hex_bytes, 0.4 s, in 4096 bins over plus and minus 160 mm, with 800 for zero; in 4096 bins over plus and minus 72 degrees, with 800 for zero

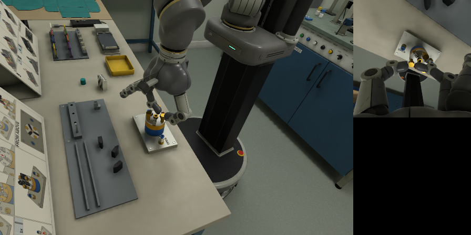R 28 421 472, 0 100 0, -77 0 63, 15, tips 0 -21 158, 30 124 157, 0 18 160, -30 123 159. Base. Camera 1357, 11 66 74, 99 -16 0

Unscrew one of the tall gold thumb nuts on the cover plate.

800800800800800800F888008307FC80080080080079C802800800800800800800
